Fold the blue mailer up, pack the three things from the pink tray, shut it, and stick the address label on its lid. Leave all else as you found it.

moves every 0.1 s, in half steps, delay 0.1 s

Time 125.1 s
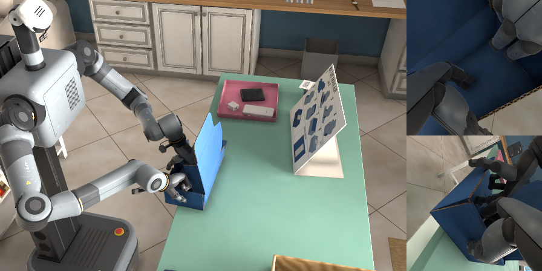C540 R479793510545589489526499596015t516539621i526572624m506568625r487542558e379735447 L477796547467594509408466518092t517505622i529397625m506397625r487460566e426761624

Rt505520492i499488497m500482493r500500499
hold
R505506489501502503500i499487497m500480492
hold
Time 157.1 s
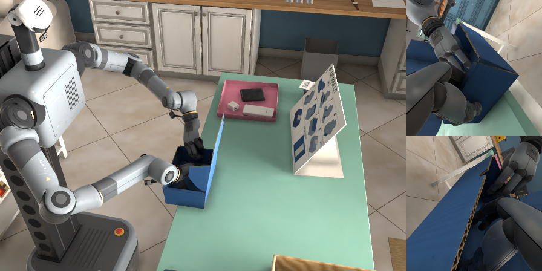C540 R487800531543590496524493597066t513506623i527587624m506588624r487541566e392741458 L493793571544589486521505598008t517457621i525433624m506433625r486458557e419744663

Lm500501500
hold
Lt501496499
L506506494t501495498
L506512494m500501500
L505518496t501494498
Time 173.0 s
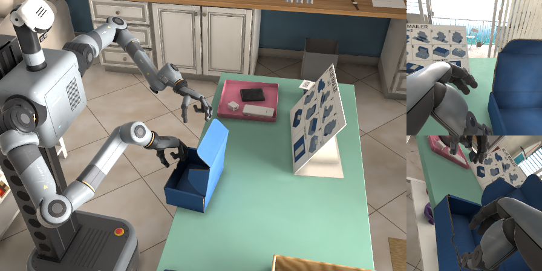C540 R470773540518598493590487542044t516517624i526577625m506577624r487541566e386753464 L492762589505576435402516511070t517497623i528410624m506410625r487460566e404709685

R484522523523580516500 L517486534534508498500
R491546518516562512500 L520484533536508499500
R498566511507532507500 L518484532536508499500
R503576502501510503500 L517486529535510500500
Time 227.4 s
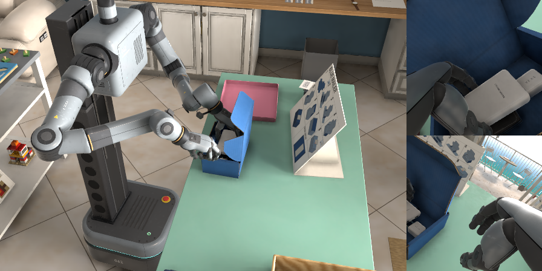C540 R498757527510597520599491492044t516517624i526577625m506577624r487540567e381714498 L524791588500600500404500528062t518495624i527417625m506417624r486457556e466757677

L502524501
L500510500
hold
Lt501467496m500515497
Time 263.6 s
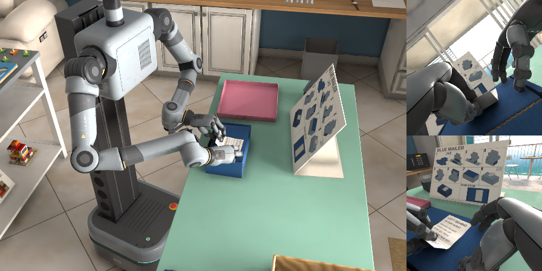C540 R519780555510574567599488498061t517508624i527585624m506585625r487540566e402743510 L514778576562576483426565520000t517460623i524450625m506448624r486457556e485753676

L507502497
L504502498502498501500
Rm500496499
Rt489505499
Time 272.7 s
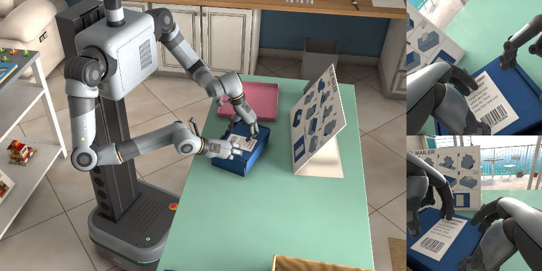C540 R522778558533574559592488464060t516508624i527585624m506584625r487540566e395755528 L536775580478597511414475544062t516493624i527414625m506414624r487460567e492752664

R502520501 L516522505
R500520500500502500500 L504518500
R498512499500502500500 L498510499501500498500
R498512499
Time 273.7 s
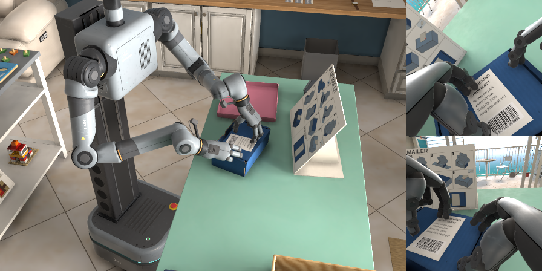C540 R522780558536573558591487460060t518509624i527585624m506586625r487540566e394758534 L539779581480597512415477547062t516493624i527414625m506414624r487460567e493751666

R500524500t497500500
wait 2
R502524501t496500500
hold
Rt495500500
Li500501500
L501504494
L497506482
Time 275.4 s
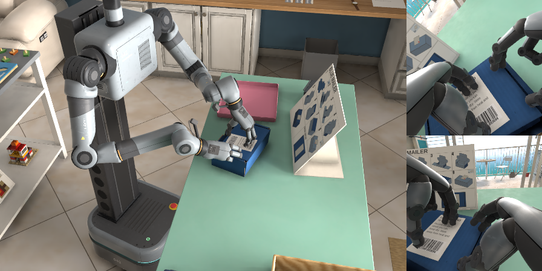C540 R522780558536573558590487459060t518508624i527585624m506585625r487540566e394758534 L532779577480597511415477547063t516493624i527413624m506414624r487460567e491753664

L473506521i500501500
Rt492500500 L472506518i500502501
L473506517
L472506516i500502500
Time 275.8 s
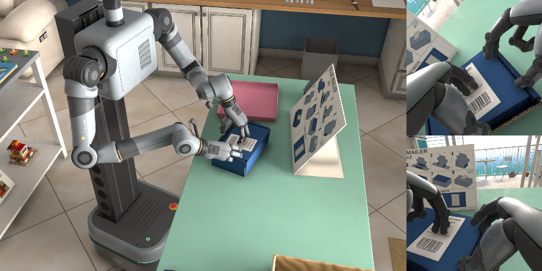C540 R522780558536573558590487459061t518508623i527585624m506585624r487540566e394758534 L525779581480597511415477547063t516493624i527412625m506414624r487460567e487754668

L472506516i500503500
L472506516
L472506516
Rt492500499 L472506516
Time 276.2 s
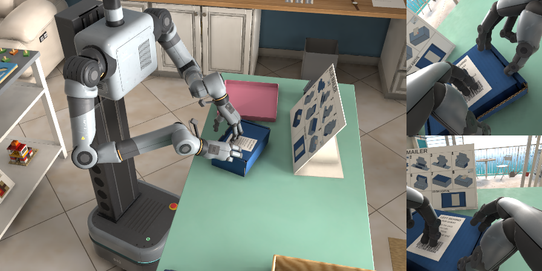C540 R522780558536573558590488459061t518508624i527585624m506585624r487540566e394758534 L519779585480597511415477547062t516493624i527414625m506414624r487460567e483755672

L478506512
Rt491500499
Rm500498501
hold
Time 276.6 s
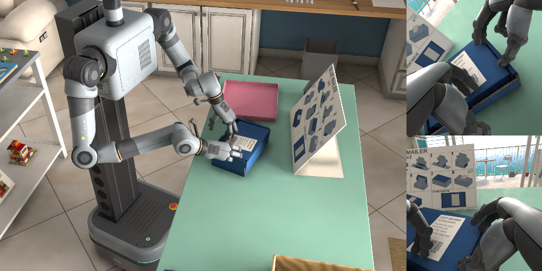C540 R522780558536573558590488459061t517508623i527585624m506585624r487540566e394758534 L515779587480597511415477547062t516493624i527414625m506414624r487460567e480756675

hold
L526482485504500505500
L551464470505500508500i500501499
Rm500498500 L574468456504500509500i500500499
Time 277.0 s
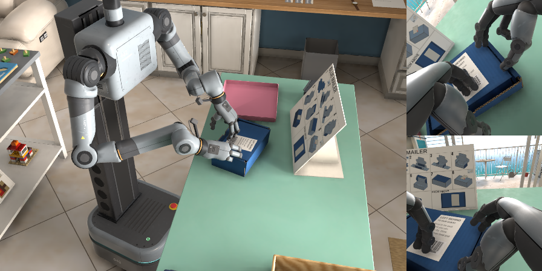C540 R522780558537573558590487459060t517509623i527585624m506585625r487540566e394758534 L518776585478597512415475547062t516493624i527415625m506414624r487460567e482756673

Rt491500500 L584486451505500510500i500499500
L588494448505500510500
L586496447504500509500
L579504452503500507500
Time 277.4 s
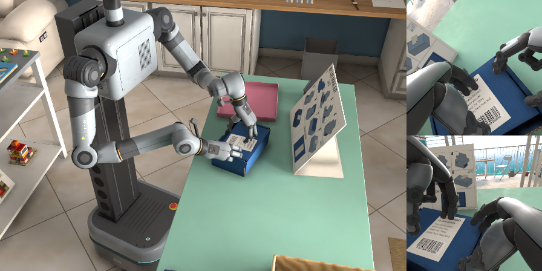C540 R522780558536573558590488459060t517508624i527585624m506585625r487540566e394758534 L535773575471594516418466546062t516493624i527414625m506414624r487460567e494751658

L567514459503500507500
L545526473
Rt491500499 L523536486
L507538497
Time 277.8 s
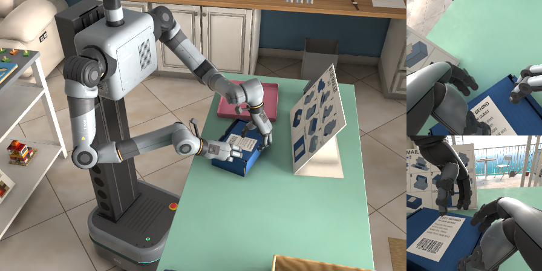C540 R522780558536573558590488459060t517508624i527585624m506585625r487540566e394758534 L546776568466592519419462545062t516493624i527414625m506414624r487460567e501745647

L498532503
L492520505
L487508506
Rt491500498m500499499 L486502508
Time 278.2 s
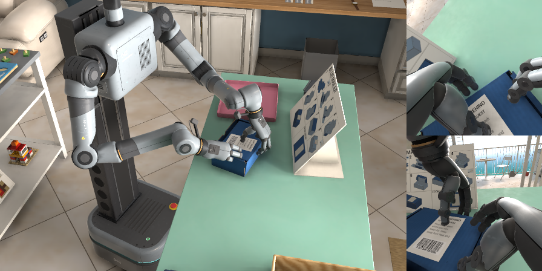C540 R522780558536573558590488459060t517508624i527585624m506585625r487540566e394758534 L545781568467593518419463545062t516493624i527414625m506414624r487460567e500747648

L486504508
L491504506i500501500
Rt491501499
Li500505500m500505501
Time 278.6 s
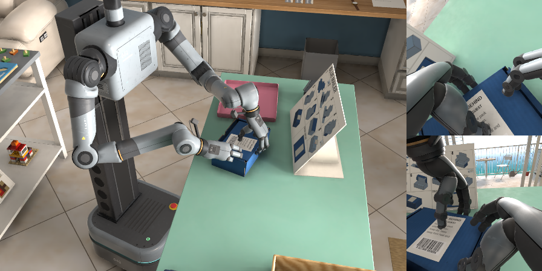C540 R522780558536573558590488459061t517508623i527585624m506585624r487540566e394758534 L543781569468593518419463545066t516493624i527410624m506410624r487460567e498748650

Rt491502500m500500501 Lm500506501
Li499506500m500507500
R498524499 L495506504i499507500
L491506506i499508501m500508500
Rm500500501 L486506508m500509500
L485504505i499509501
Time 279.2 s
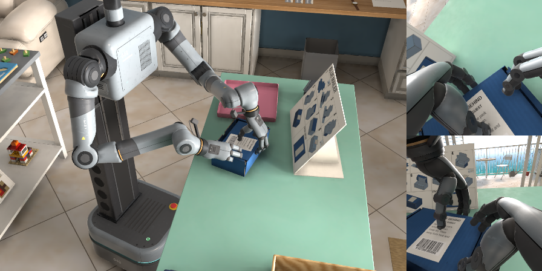C540 R522780558536573558591488459061t516508623i527585624m506584624r487540566e394758534 L543781570468593518419464545066t516493624i527411624m506411625r487460567e498748650

L487506502i499509500m500509500
Rt491504500 L489506498i499510500m500510500
Rm500501500 Li499511500m500510499
Rt491506500 Lm500510499
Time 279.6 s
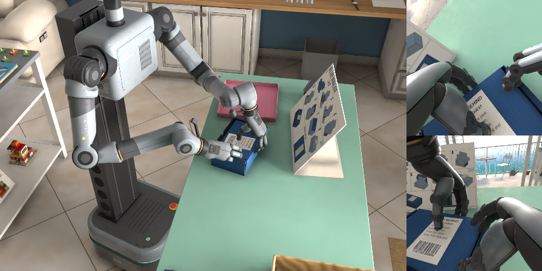C540 R522780558535573558591489459062t516506623i527585624m506584625r487540566e394758533 L542781571468593517418464544065t516493624i527411625m506412625r487460567e497749651

Li499511500m500510499
Lm500510499
Rt492507499m500501500 L493502496i499512500m500511499
R498522499 L505492489
R498518499t492508499 L514476485499502502500i499512499m500510498
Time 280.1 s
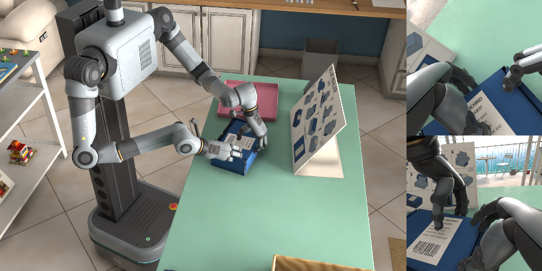C540 R522780559535573559591489460062t516506624i527585624m506585625r487540566e394758533 L542781571468593518418463544063t516493624i527413625m506414625r487460567e497749651

R498500496 L513444501496502495500m500508498e520486503
R497480493497500498500t492507499m500500499 L509424524493502489500i500501500m500500499
R496456488494500499500 L513428552488502488500i501493501m500493501
R491440485493500500500t501499500 L516444573486504489500i501491501m500492502
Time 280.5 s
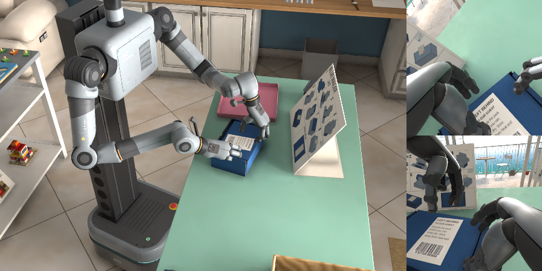C540 R521778557535574557591489460056t509514623i527585624m506586624r487540566e394758533 L545769573473595514417470547055t516493624i526422624m506421623r487460567e500747652

R480442476489498503500t507496500 L520456590485506491500m500494501
R472448466487498506500t507495501m500499501 L522464594484506492500
R470452458485498509500 L525468593484506492500
R469456455485498509500t502498500 L525468590485506491500
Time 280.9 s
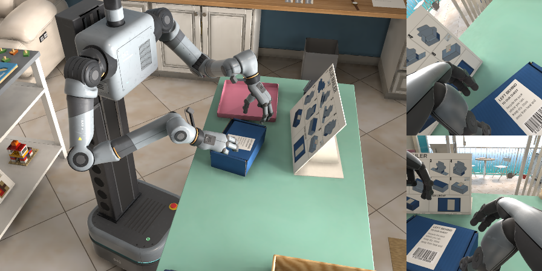C540 R517766551532580551591489461059t515510624i527585624m506585625r487540566e393755527 L550760591480598503417482553062t516493624i527415625m506414625r487460567e497749668

R469458455485498509500 L523468592485506491500
R466456456483498508500 L523468592485506491500
R466456456483498508500 L523470592484506492500
R470460458486500508500 L522472586485504491500
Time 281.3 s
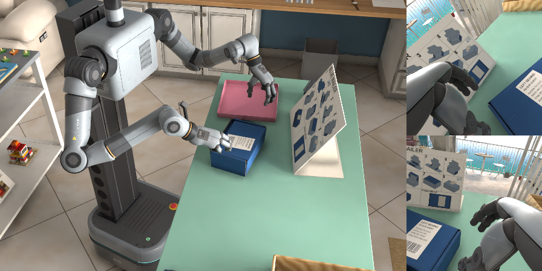C540 R509756541526587541593490463060t516509623i527585624m506585625r487540566e391749518 L555752610487599492419494559062t516493624i527415625m506414624r487460567e489749682

R481476474491500506500 L514482553491502495500
L506494518
hold
L501502498500500500500
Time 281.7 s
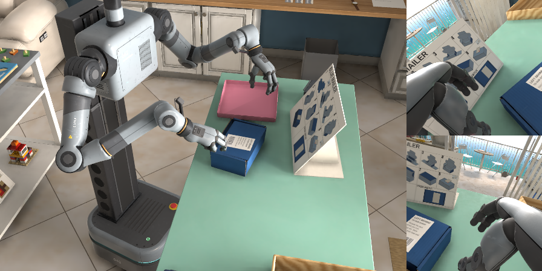C540 R506752537523590537593491464060t516509623i527585624m506585625r487540566e389745513 L558749620490598486420500560062t516493624i527415625m506414624r487460567e484749688

hold
hold
hold
hold
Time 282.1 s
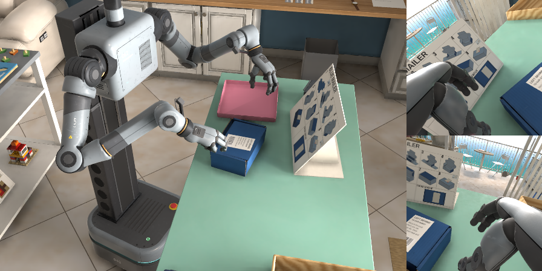C540 R506752537523590537593491464060t516509623i527585624m506585625r487540566e389745513 L558749620490598486420500560062t516493624i527415625m506414624r487460567e484749688

L498500499
R501502498 L496498500
hold
hold
hold
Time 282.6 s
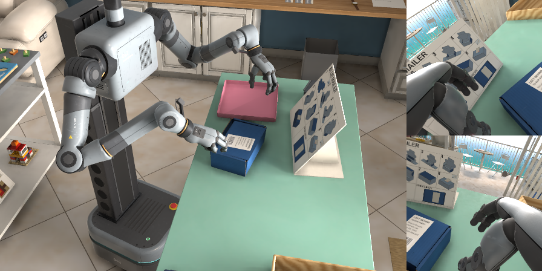C540 R506752536522590537593492464060t516509623i527585624m506585625r487540566e389745513 L557749620490598486420500560062t516493624i527415625m506414624r487460567e484749688

hold
hold
R500500500
hold
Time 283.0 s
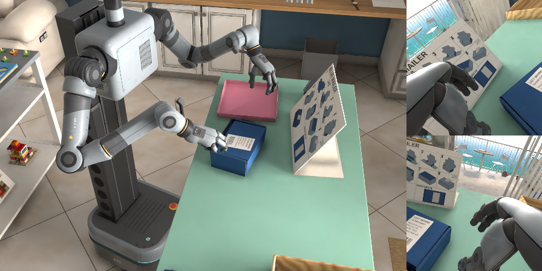C540 R506752536522590537593491464060t516509623i527585624m506585625r487540566e389745513 L558749620490598486420500560062t516493624i527415625m506414624r487460567e484749688

hold
hold
hold
hold
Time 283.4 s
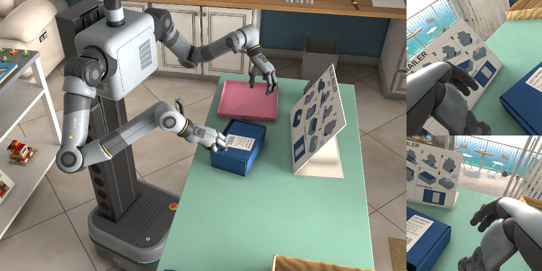C540 R506752536522590537593491464060t516509623i527585624m506585625r487540566e389745513 L557749620490598486420500560062t516493624i527415625m506414624r487460567e484749688

done
